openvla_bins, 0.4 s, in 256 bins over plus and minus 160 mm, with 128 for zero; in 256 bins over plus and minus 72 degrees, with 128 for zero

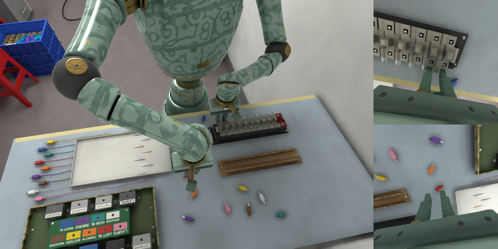R 15 153 668, -1 53 85, -98 14 -10, 20. L 143 -22 866, 1 54 84, -99 14 -7, 17. Base. Camera 769, 0 -54 -84

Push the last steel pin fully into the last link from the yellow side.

128 128 128 128 128 128 47 130 116 112 128 128 128 39 128 128 128
